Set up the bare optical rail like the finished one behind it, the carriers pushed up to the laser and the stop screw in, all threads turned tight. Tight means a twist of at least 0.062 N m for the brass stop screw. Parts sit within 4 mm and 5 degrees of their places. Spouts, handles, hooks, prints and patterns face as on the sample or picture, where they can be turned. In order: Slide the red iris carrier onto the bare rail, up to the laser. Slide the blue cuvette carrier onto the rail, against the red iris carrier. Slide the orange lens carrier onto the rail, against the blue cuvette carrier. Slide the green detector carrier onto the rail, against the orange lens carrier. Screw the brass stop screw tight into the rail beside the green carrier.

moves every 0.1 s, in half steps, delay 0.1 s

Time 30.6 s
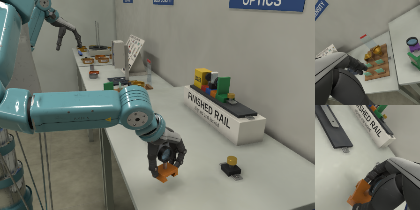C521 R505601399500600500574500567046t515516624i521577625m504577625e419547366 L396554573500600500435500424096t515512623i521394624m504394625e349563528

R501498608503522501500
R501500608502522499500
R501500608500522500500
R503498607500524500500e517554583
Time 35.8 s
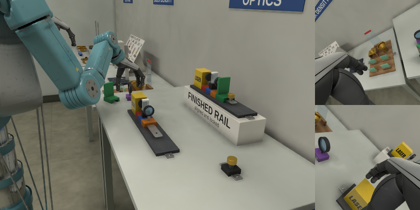C521 R469587525495600507584500555081t515499624i521595625m504595625e443565438 L386554581500600500435500424096t515512623i521394624m504394625e337563537

R445508593507486505500e525470557
R447508592507486505500e508472563
R445508593506484504500e484478568
R445508593506484504500e471480569
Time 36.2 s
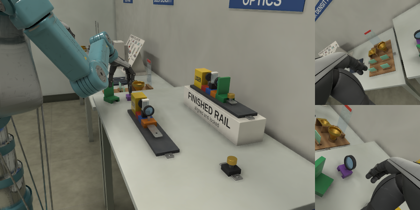C521 R457589545491599511577501563081t515499624i521595625m504595625e448559451 L386554581500600500435500424096t515512623i521394624m504394625e337563537

R448508587506486504500e469478566
R455506577506488504500e481472558
R467504556504490503500e498470541
R479504535e508474527
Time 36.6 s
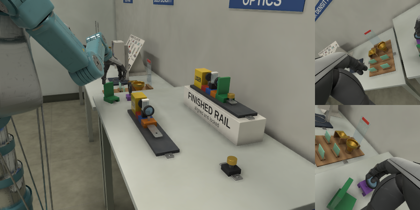C521 R446590562487598513571500571081t515499624i521595625m504595625e442554465 L386554581500600500435500424096t515512623i521394624m504394625e337563537

R492502515503498501500
R498500505
hold
hold
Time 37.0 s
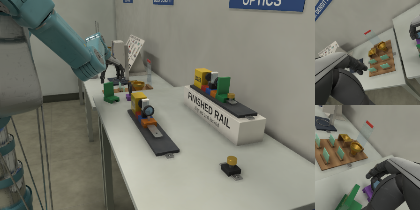C521 R444591566486598513569500572081t515499624i521595625m504595625e443551468 L386554581500600500435500424096t515512623i521394624m504394625e337563537

R500514500t501505500i500495500m500495500
R500532500
R497556499t500505500m500495500e493504499
R498574501t500505500i500495500m500495500e498500501
